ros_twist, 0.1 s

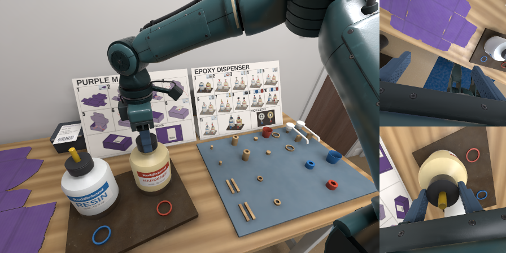R 468 -30 194, 0 0 -100, -100 5 0, 54. L 411 442 423, 0 0 -100, 16 -99 0, 110. Base. Head -19 36. Camera 111 -28 488, 76 -26 -59, -32 -95 0

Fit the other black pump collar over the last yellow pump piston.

right_twist: {linear: {x: -0.001, y: 0.001, z: 0.008}, angular: {x: 0.00, y: -0.01, z: -0.13}}
right_gripper: {position: 0.068}
left_twist: {linear: {x: 0.000, y: 0.000, z: 0.000}, angular: {x: 0.00, y: 0.00, z: 0.00}}
left_gripper: {position: 0.110}
cmd_vel: {linear: {x: 0.000, y: 0.000}, angular: {z: 0.00}}
head: {pan: 0.00, tilt: 0.00}
